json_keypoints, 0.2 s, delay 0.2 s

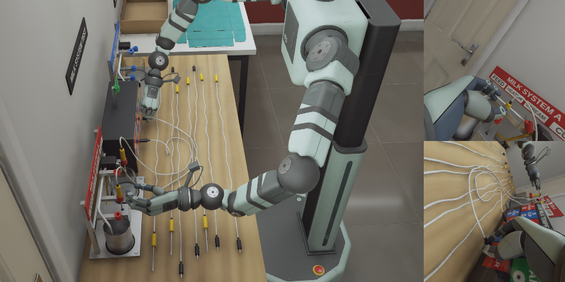R 571 -90 41, 34 -1 -94, 0 100 -1, 4, tips 14 26 105, 13 48 106, 6 37 55, -9 32 49. L 579 357 168, 84 -54 0, -53 -84 -9, 21, tips 13 -22 104, 20 -56 105, 6 -56 105, -9 -34 55. Base. Camera 437 1112 1039, -6 -73 -68, -100 7 1
{"right": {"points": [530.4, -89.4, 153.8, 570.6, -102.3, 40.9, 570.6, -78.3, 40.6], "thumb": [14.2, 25.9, 104.8], "index": [13.4, 48.5, 105.7], "middle": [5.5, 36.5, 55.0], "ring": [-8.5, 32.1, 48.9]}, "left": {"points": [477.7, 421.0, 168.3, 567.9, 339.2, 166.4, 590.1, 374.1, 170.1], "thumb": [13.1, -22.2, 104.4], "index": [19.8, -56.1, 105.0], "middle": [5.6, -56.3, 105.5], "ring": [-8.7, -34.1, 55.3]}, "base": [0.0, 0.0, 0.000]}

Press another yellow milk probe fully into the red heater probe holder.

{"right": {"points": [517.3, -89.3, 151.4, 558.4, -103.3, 38.7, 558.6, -76.3, 38.6], "thumb": [14.9, 24.6, 104.8], "index": [12.5, 51.9, 105.7], "middle": [5.5, 36.5, 55.3], "ring": [-8.5, 32.1, 49.9]}, "left": {"points": [477.0, 421.1, 168.5, 567.3, 339.4, 166.6, 589.3, 374.2, 170.2], "thumb": [13.0, -22.1, 104.5], "index": [19.8, -56.1, 105.1], "middle": [5.8, -56.9, 105.4], "ring": [-8.7, -34.1, 55.4]}, "base": [-0.2, 0.0, 0.000]}
